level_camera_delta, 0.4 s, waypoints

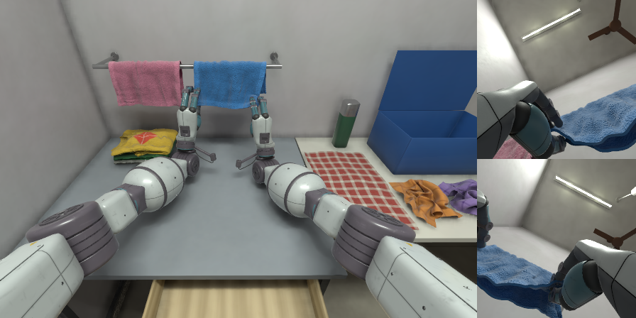R 61 320 800, -12 -46 88, 5 -89 -46, 0, tips 22 46 154, 32 63 155, 6 61 155. L -151 296 807, 13 -49 86, 6 87 48, 17, tips 22 -36 153, 30 -73 155, 6 -75 154. Base. Head 0 36. Camera 1368, 0 58 81, 100 0 0

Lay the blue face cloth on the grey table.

R500500500t502522492i497485494m501493496 L501502500500500500485t499492500i500510500m500508500
